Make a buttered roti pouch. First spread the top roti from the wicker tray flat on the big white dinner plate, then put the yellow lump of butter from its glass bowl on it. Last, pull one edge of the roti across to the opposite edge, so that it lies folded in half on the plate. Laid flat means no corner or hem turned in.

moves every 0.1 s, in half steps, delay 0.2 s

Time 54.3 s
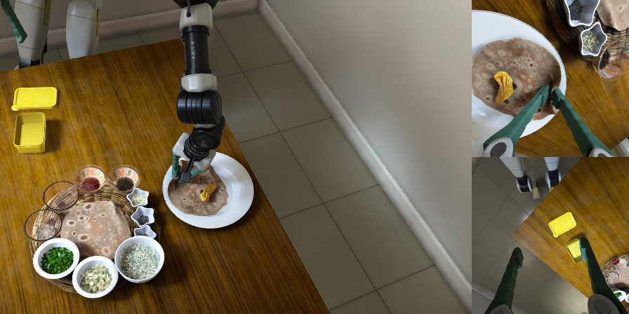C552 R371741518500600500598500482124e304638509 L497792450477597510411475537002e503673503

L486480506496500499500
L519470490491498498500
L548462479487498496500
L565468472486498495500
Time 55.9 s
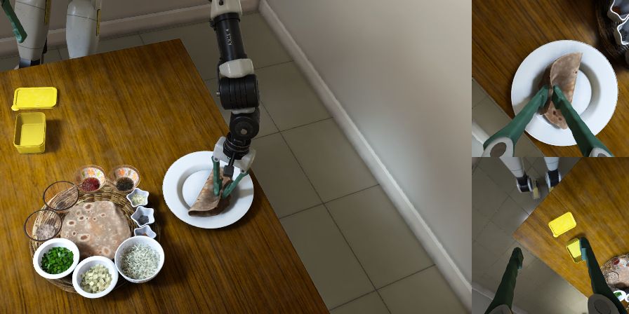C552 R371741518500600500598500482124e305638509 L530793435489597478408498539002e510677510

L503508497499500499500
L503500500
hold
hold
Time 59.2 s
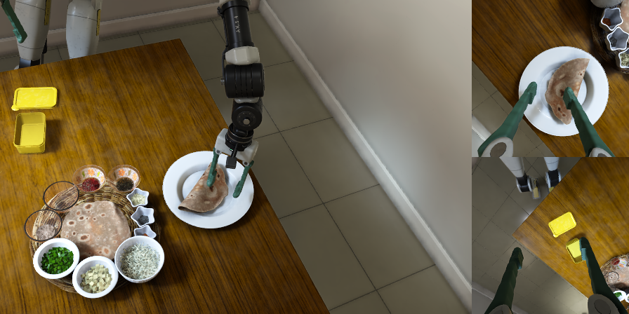C552 R371741518500600500598500482124e304638509 L530778436490597477408500538060e521663517

L500474500
hold
hold
hold
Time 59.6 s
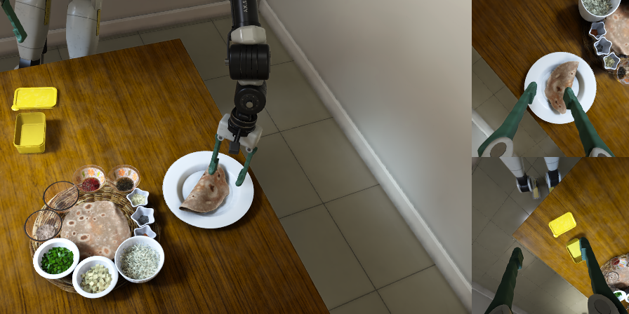C552 R371741518500600500598500482124e304638509 L530768436490597477408500538060e523658519

hold
hold
hold
hold
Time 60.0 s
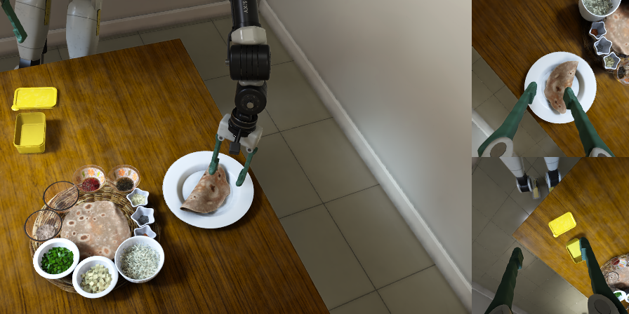C552 R371741518500600500598500482124e304638509 L530768436490597477408499538060e523658518

hold
hold
hold
hold
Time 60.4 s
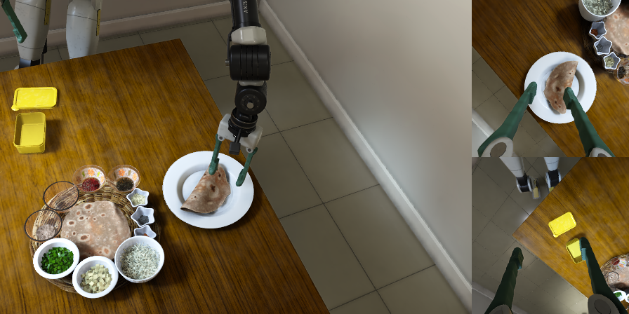C552 R371741518500600500598500482124e304638509 L530768436490597477408499538060e523659518

hold
hold
hold
hold
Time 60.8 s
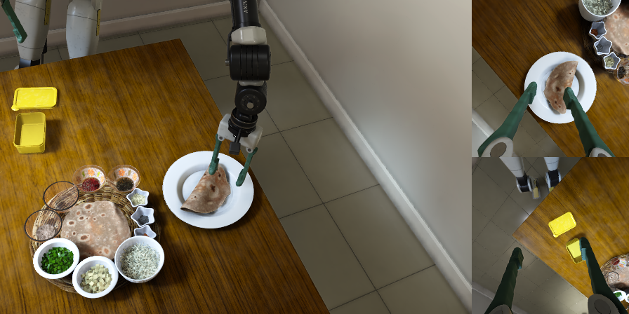C552 R371741518500600500598500482124e304638509 L530768436490597477408499538060e523659518

done
